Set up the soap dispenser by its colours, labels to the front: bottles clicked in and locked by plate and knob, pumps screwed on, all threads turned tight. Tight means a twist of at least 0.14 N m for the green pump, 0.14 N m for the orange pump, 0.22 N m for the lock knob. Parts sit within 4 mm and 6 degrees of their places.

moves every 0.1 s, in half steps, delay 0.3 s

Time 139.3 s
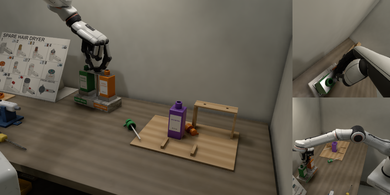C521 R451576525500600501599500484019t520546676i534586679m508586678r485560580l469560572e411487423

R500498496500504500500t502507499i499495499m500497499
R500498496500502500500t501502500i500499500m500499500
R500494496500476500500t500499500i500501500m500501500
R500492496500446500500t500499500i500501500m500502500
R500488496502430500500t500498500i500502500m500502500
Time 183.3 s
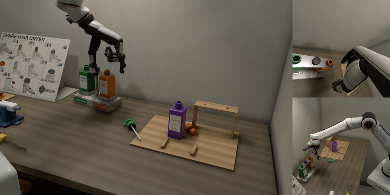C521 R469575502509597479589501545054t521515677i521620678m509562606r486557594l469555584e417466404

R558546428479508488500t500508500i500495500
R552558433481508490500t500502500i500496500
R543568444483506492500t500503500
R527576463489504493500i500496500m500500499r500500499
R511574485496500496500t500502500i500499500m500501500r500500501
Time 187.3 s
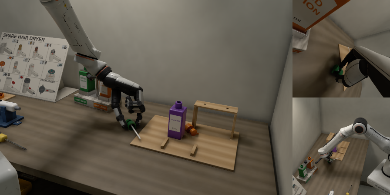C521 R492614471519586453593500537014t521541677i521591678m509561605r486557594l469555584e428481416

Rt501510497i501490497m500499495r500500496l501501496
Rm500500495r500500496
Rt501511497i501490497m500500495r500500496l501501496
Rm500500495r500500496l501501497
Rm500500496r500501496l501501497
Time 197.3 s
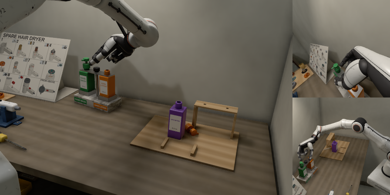C521 R449568524423564500495494600030t522531677i522602678m509562606r486557594l470555585e450492412

Rt500498501i500502501m500500501
Rt499489502i501514502m499501513
Rt499473502i504527502m498520548
Rt500464499i507533500m498551565
Rt501466497i507526498m499579552
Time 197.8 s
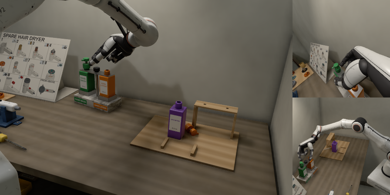C521 R449569524424565500495494600032t521529677i522604679m509562607r486557594l470555585e450492412

Ri508518496m502565521
Rm502536503
Rm502512499
hold
hold
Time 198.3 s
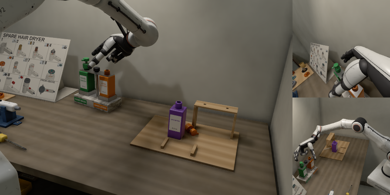C521 R449569524424565500495494600136t521485676i532646678m508642678r486557594l470555585e450492412

hold
hold
hold
hold
hold
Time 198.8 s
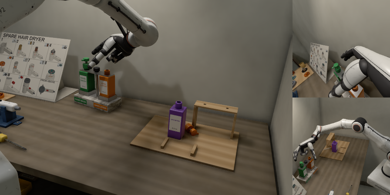C521 R449569524424565500495494600136t522484675i534649677m509649678r486557594l470555585e450492412

R500480498t500506501i500495501m500498500
R500464498t500511501i500488501m500493500
R496458500503496492500t500515501i500484501m500488500
R490462503505490484500t500513500i500487500m500488500
R484470505506486477500t499512500i500487500m500488500
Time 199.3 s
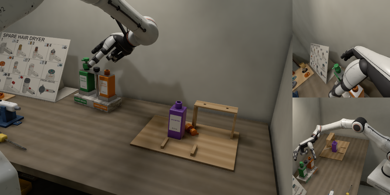C521 R449566524424564500495494600136t522488676i534645677m509648678r486557594l470555585e450491412

R485480507507484471500t499513500i500487500m500488500
R483486508509482469500t500514500i500487500m500488500
R481486508509482467500t500512500i500487500m500488500
R481484508509482467500t500510500i500488500m500488500
R481486508507482469500t500509500i500488500m500488500
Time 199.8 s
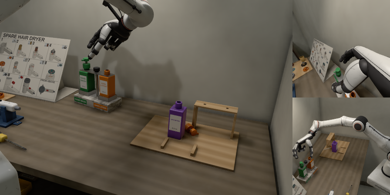C521 R446559526438578496482491598092t521511677i534621678m509627678r486557594l470555585e445487411

R481488508507482469500t500509500i500490500m500488500
R481486508509482467500t500509500i500495500m500488500
R480486506509482467500t500499500i500499500m500499500
R480488504509482469500t501503499i500496499m500499499r500500498l500500499
R480490506509482469500t500503500i500499500m500496500r499500500l501500500
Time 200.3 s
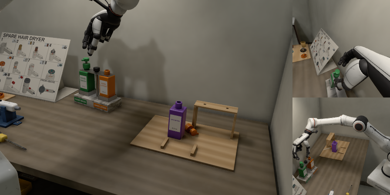C521 R443557529466594494463492592057t521527677i534602678m509608678r486557594l470555585e438483412

R482494506507484471500m500495500l500500501
R484514503506488477500t500503501m500496501r500500501l500500501
R490532501505492484500t500502500i500498500m500499500r500500499l500500499
R496536498503496492500t500501500i500499500m500499500r500501500l501500500
R498528496502498498500i499500500
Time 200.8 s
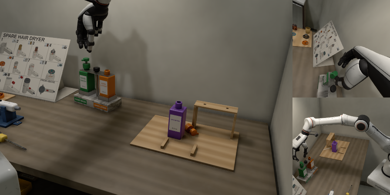C521 R439556532494600498446499584048t521532677i534600678m509601678r485557594l470555585e430477411

R500514496i500501500
hold
hold
hold
hold
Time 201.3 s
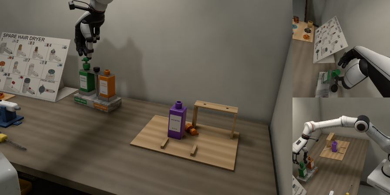C521 R439564532500600500444500583046t522533677i533600678m509600678r486557594l470556585e428477412

R500506496
R500516496
R500530498
R500538498
R500538496
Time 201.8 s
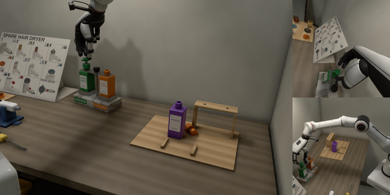C521 R439565532500600500444500583046t522533677i534600678m509600678r486557594l470556585e428477412

R500530496
R502518496
R502508496
hold
hold
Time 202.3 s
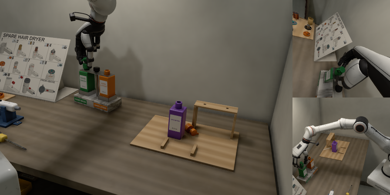C521 R439574532500600500444500583046t522533677i534600678m509600678r486557594l470556585e429479414

R500498498
hold
Rt500503500i500498500m500497500
Rt500505500i500496500m500495500
Rt500505500i500496500m500495500
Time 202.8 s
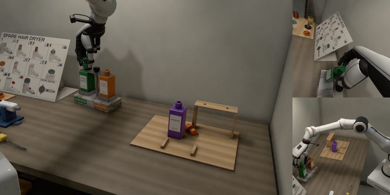C521 R439575532500600500444500583046t522533677i534600678m509600678r486557594l470556585e429480414

Rt500505500i500496500m500495500
Rt500504500i500496500m500495500
Rt500505500i500496500m500495500
Rt499505500i500496500m500495500
Rt499504500i500496500m500495500
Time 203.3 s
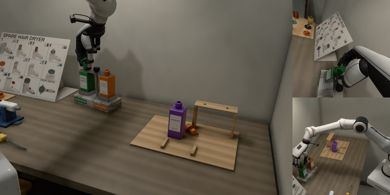C521 R439575532500600500444500583033t522539677i534595678m509594678r486557594l470556585e429480414

Rt500499500i500496500m500499500
Rt500502499i499500500m500499499
Rt500506499i499499500m500497499r500500499l500500499
Rt501511497i499498499m500495498r500500496l500500496
Rt500509498i500497499m500496499l501500496
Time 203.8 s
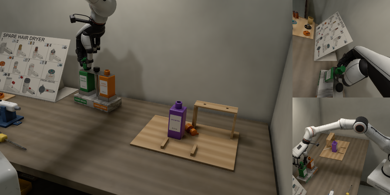C521 R439575532500600500444500583026t521542677i534590678m509589678r486557594l470556585e429480414

R500498496500498500500r500500496l501501496
Rr500500496l501501496
Rr500500496
Rr500501496l500501497
Rr500501496l500501497
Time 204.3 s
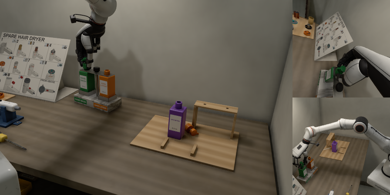C521 R439575532500600500443500582024t521544677i534590678m509589678r486557589l470556580e429480414

hold
Rr500501496l500501497
R500496498500504500500
R498496498500524500500
R498498496500546500500r499502499l500501499
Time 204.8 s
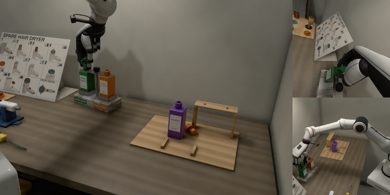C521 R439575532500600500443500582024t521544677i534590678m509589678r486558583l470558575e429480414

R500496496500554500500
R500498496500554498500t502509498i500497499m500495498r499502499
R500498498500550498500t502510498i499496499m500494498
R500498496500546498500t502511497r500501499
R498496496500542498500
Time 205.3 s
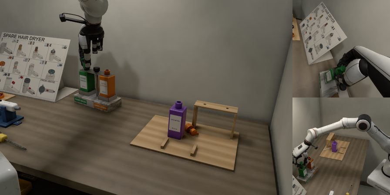C521 R439575532499600499473501596024t520544677i534590678m509589678r486560581l469559573e426474410

R498498498500538498500
R498498498500536498500
R498496496500536498500
R498498498500538496500
R498498498500540496500
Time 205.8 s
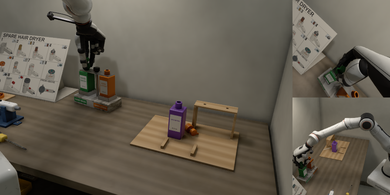C521 R438575532499600499514501599024t521544677i533589678m509588678r486561580l469560573e420468406

R498498498500544498500
R498498498500552498500
R498498498498558498500
R498498498498566498500
R498498500498576498500
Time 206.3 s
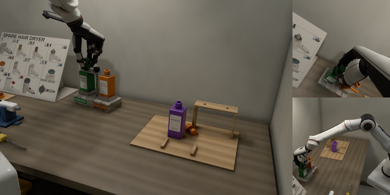C521 R438575532499600500551501586024t521544676i533590678m509589678r486561580l469560573e414468407

R498498500498578498500
R498498498498570498500
R498498498498556498500
R498498498498528498500
R500498498500508498500
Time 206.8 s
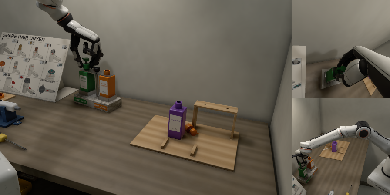C521 R438575532499600500594501535024t521544676i533590678m509589678r486561580l469560573e408477415

hold
hold
R500498498498504500500t502506498i500497499m500496498
R500496498498502500500t500501500i500499500m500499500
R500496498500478500500t500499500i500501500m500501500
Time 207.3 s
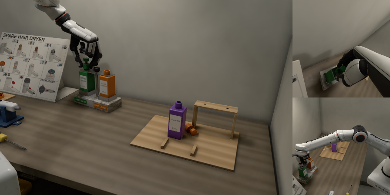C521 R438575532500600500599500517024t521544676i533590678m509589678r486561580l469560573e406484421

R500492496502450502500t500499500i500502500m500502500
R500490496502430502500t500498500i500503500m500502500
R502490496502422500500t500498500i500503500m500502500
R502492496502424500500t500495500i500505500m500507500r500499502l500499502
R502494496502432502500t500495500m500506499r500498506l501497507
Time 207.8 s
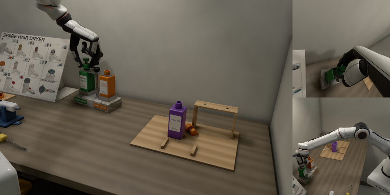C521 R438575532500600499592500540027t521542677i534591678m509591678r486561580l469560573e407479418

R502496496502438502500m500504499r500499504l501498504
R502496496502446502500r500498508l502497505
R504494496502454502500m500499500r500498507l501498504
R504496496502460504500r500499507l501498504
R502496498502462504500r500500503
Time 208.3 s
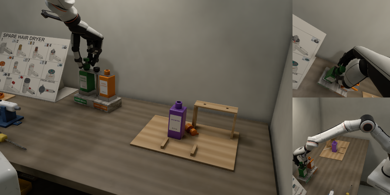C521 R438574532501600498548501588039t521537677i534596678m509597678r486559585l469557578e413468407

R504496498502462502500r500500502l500500502
R504498498502464502500
R502498496500462502500l500501502
R502498496500458502500
R502498498500454502500
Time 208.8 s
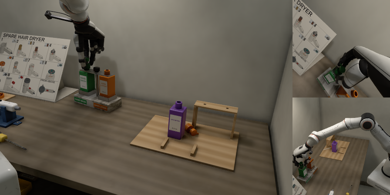C521 R438574532501600499511501599039t521536677i534597678m509596678r486557593l470554583e418468406

R502496500502448504500
R502498498502442504500
R502500498500432502500
R500502498500426502500
R502502498500430504500
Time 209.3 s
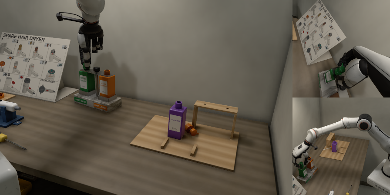C521 R439574532501600499467501595039t521536677i534597678m509596678r486557594l469555584e424472409

R502502498498438504500
R500502496498460502500
hold
hold
hold
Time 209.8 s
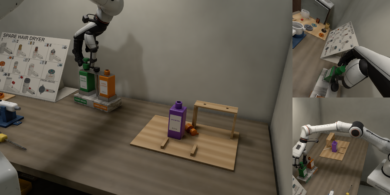C521 R439575533501600500419501558039t521536677i534597678m509596678r486557594l469555584e433491420

Rt501502500i500499500m500499500
Rt501505500i500496500m500495500
R500498496500502500500i500496500
R500498496500504500500t500504500i500496500m500495500
Rt500504500i500496500m500495500
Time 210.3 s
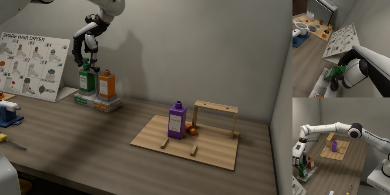C521 R439575532501600500417501556037t521537677i534596678m509596678r486557594l469555585e434495422

R500496498500502500500i500496500m500495500
Rt500499500i500495500m499500500
R500496498500506500500i500495500m500501500
R500498496500528500500t500504499i500500499m500498499
R502498496502550500500t500509498i499499499m500495499r500500497l501501497
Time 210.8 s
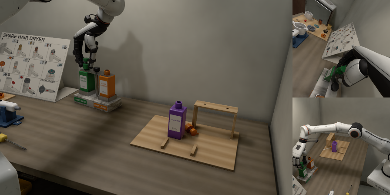C521 R439575532500600499418501558026t522542677i534589678m509589678r486557594l469555585e433494422

R502496496502566500500r500500496l501501496
R500496496502574500500i499497500r500500496
R498496496502570498500t501508498i499496499m500496498r500500496l501501496
R498496496502560498500t501509498m500495498r500500496
R500496496500552498500t502510498r500501496l501501497
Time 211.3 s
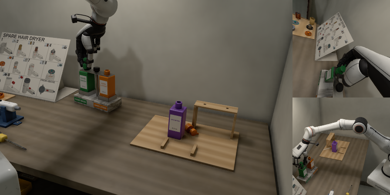C521 R439576532499600499448501585024t521543676i533589678m509588678r486557590l470556581e430481415

R500496496500546498500i500496499r500501496l500501497
R498496498500542496500r500501496l500501497
R498496498500540496500
R498496498502538498500t501509498r499501497l500501497
R498496498502536498500
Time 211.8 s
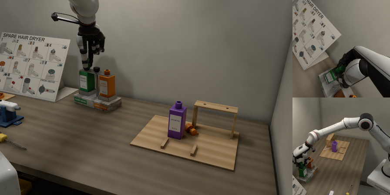C521 R438576532499600499498501600023t522544676i534589678m509588678r486558584l470558576e422470407

R498496498500536498500r499502498
R498496498498540498500
R498496498498542498500
R498498498500548496500r500502499
R498498498500556496500
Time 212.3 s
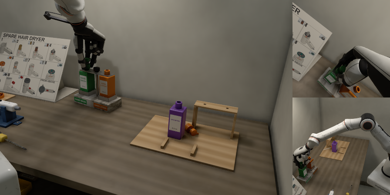C521 R438576532499600500534501594023t521544677i534588678m509588678r486560580l469559573e417468406

R498496498500562498500
R500496498498570498500
R498498498498578498500
R498498498498574496500
R498496498498562498500
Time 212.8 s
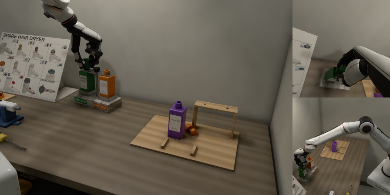C521 R438575532499600500576501565023t521544677i534588678m509588678r486561580l469559572e411470410

R498498498498538498500
R500498498498514498500
hold
Rt503509498i499496499
Rt502507498i499497499
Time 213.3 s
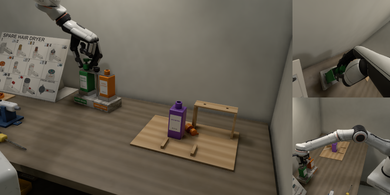C521 R438576532500600500599500517023t521544677i534588678m509588678r486561580l469559572e406484421

R500496496500504500500t501503499i500499499m500498499
Rt499500500i500501500m500501500
R500494498500482500500t499499500i500501500
R500492498500452500500t500498500i500502500m500502500
R502490496502432502500t500498500i500502500m500502500
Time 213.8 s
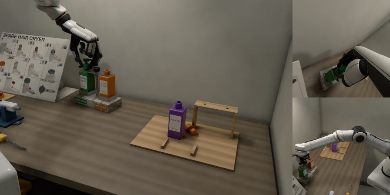C521 R438575532500600499599500515024t521543677i534589678m509589678r486561580l469559572e406485422

R501490494502422502500t500495500i500505500m500506500r500499501l500499501
R499490494502422500500t500495500i500505500m500506500r500497504l500498505
R500494496502432502500i500504500r500495506l500498504
R502496496502438502500r500498509l501498508
R504496496502446502500
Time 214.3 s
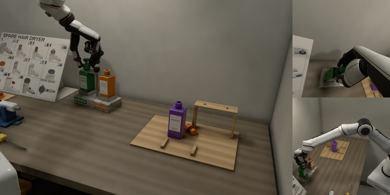C521 R438574532500600498576501564034t521539677i534593678m509594678r486560580l469559573e409473412

R504496496502452502500r500499504l500500504
R502498496502458502500r500500503l501500503
R502496498502462504500r500500503
R502496498502464504500
R502496498502462502500
